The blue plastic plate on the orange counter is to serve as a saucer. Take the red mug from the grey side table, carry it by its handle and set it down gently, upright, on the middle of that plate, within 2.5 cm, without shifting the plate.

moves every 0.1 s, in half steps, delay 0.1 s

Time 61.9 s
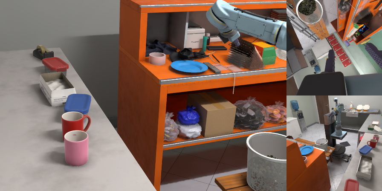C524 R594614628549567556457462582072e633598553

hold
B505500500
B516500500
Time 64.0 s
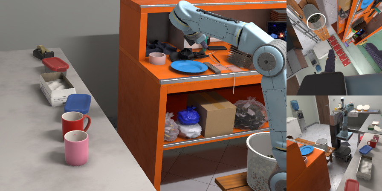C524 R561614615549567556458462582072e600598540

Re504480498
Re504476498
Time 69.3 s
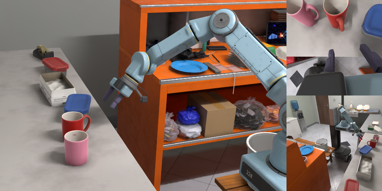C524 R474671590443575466449500586060e573588595

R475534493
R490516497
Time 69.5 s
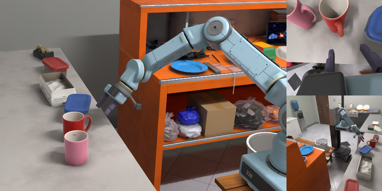C524 R469676589442573465449500586060e569595597

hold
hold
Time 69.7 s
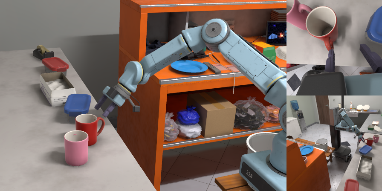C524 R468677589442573465449500586060e567597597

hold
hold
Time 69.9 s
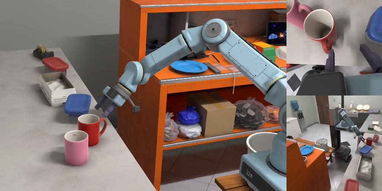C524 R469677589442573465449500586060e567597597

hold
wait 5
R507500501500498500500
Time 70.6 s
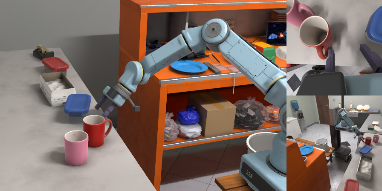C524 R469677589442573465449500586060e568597597

R518498499500496500493
R532496495500492500500
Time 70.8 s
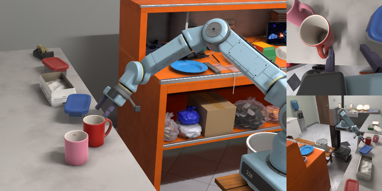C524 R470677589442573465448500585059e568597597

R541498489500490500491
R544506483500492500500
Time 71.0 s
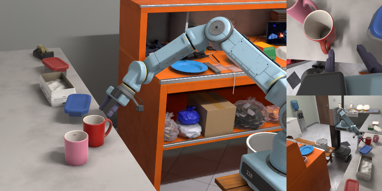C524 R474677588443573463445500584051e570596598

R540514475500496500494
R525522468
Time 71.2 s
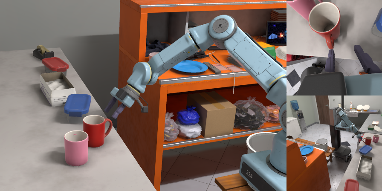C524 R477677587444573462443499582047e574595600

R512528469498498499497
R495532474
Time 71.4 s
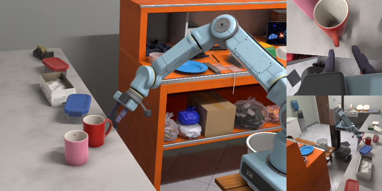C524 R481680582444573461443500582040e575594601

R484532478500500500500
R478528483
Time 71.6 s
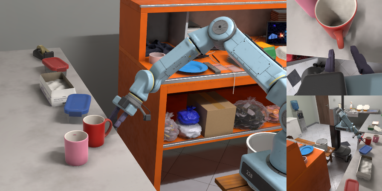C524 R480684579445573461442500582039e574596601

R477520487500500500489
R478514496
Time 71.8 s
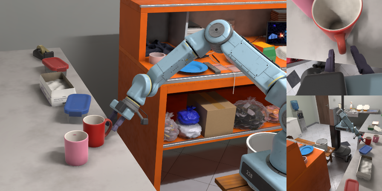C524 R477687578444573461443500582037e571599600

R480510502500500500491
R488506506
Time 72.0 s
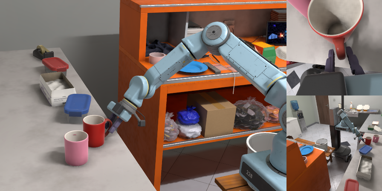C524 R475688577444573461442500582026e569601599

R493502505500500500477
R498502503
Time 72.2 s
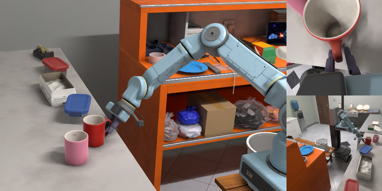C524 R474689578445573461442500582021e568602599

hold
hold
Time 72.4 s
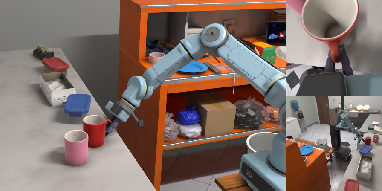C524 R474689578444573461442500582014e567602599

R500500500
R500496500
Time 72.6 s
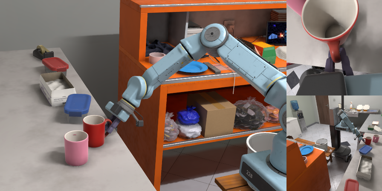C524 R474689578444573461442500582014e567602599

R500488500
R500470500
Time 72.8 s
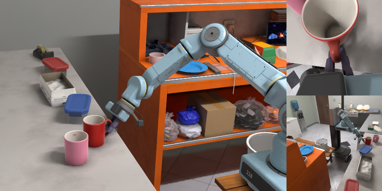C524 R474688578445574461442500582014e567602599

R500452500
R500434500
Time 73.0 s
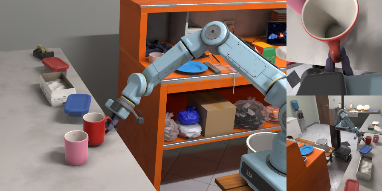C524 R474684578445574461442500582014e568600598

R498422499499502502500
R497416498499508502500
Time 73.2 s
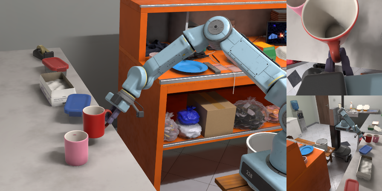C524 R473677578445574461443500582014e569595597

R494418495499516502500
R489426489500528503500
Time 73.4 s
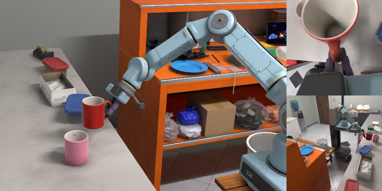C524 R473668578443573463446500584014e571589594

R483438486500536503500
R481456485499540502500
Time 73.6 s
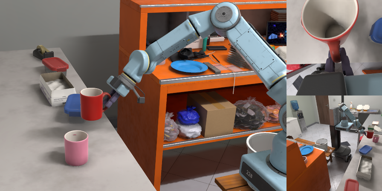C524 R471660577438573471457500590014e572581589

R483478486499540502500
R486490489500530500500
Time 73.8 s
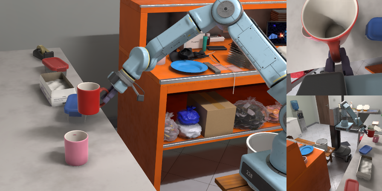C524 R469656575435573480472500596014e571575582

R491496493500518500500
hold
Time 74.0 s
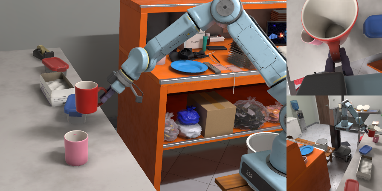C524 R468656574433573487482500598014e569571576

R500500500500502503500
R500498500
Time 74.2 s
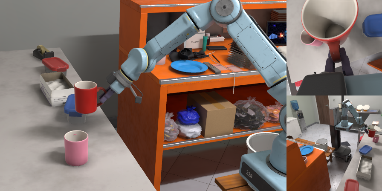C524 R468656574433573489484500599014e568571574

hold
hold
B499500495
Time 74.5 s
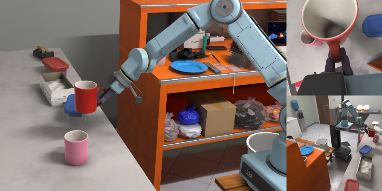C524 R468656574433573489484500599014e568571574

B499500487
B500500477
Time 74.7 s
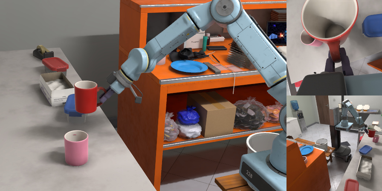C524 R468656575433573489484500599014e569571575

B500500468
B500500460
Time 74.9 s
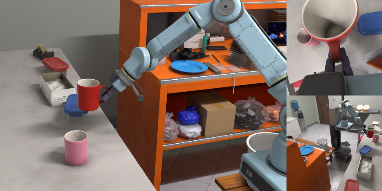C524 R470656581432573491487500599014e570571577

R502498501 B500500452
B500500444
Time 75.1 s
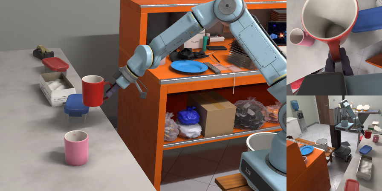C524 R473656591432573495493500600014e573571581

B500500437
B500500433
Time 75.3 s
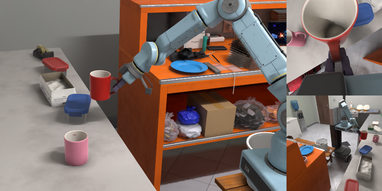C524 R479656605432573501502500600014e578571587

B500500428
B500500425
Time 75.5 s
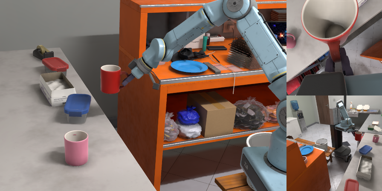C524 R488656621432573508512500599014e584571593

B500500423
B500500421
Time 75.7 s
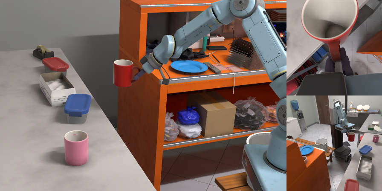C524 R499656638434573516524500597014e592571599

B500500420
B500500422
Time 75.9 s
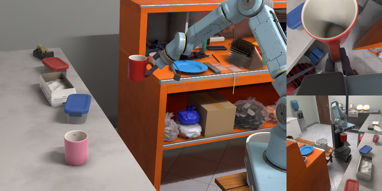C524 R514656655436573524535500594014e601571604

B500500424
B500500425
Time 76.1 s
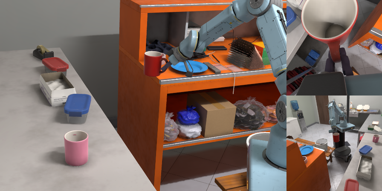C524 R530656669439573531546500589014e611571608

B500500430
B500500435
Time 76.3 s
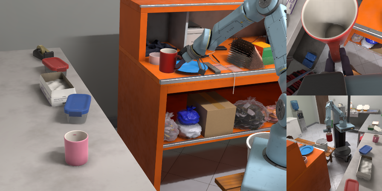C524 R547656681443573538556500583014e620571611

B500500443
B500500449
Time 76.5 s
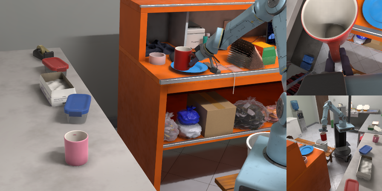C524 R563656689448573544564500577014e628571613

B500500457
B500500465
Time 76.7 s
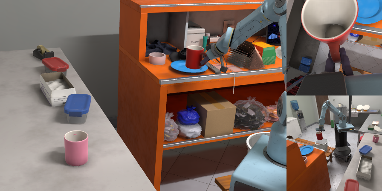C524 R576656695451573548570500571014e635571614

B500500474
B500500483
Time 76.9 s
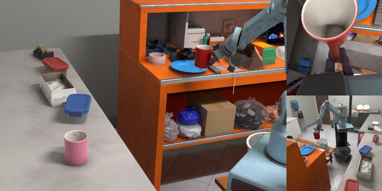C524 R585656698454573551574500567014e640571614

B500500492
hold
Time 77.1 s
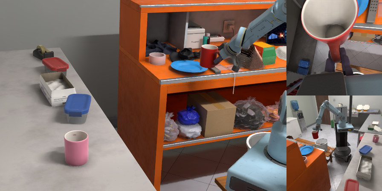C524 R590656700456573552576500565014e642571614

hold
R497500508502502501500
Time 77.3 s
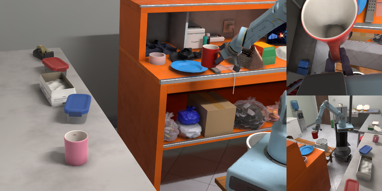C524 R591656700456573552576500564014e643571614

R490502520502506501500
R482506539500512500500
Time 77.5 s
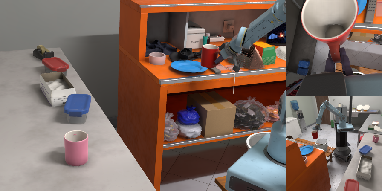C524 R591656701456573552577500564014e642571614

R473508557500518500500
R466512570502522501500
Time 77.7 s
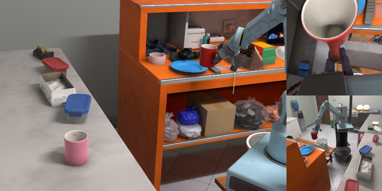C524 R589657705458573554580501561014e637572616

R464514579503524500500
R463514580503526500500
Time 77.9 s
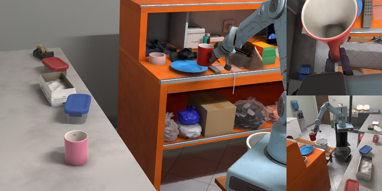C524 R586658710462573556583501556014e628576619

R460512580503526500500
R461512579502526501500
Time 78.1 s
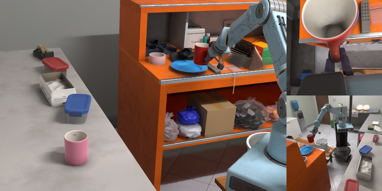C524 R581661721469573560589501545014e617582622

R464514579502524501500
R469518569503518500500
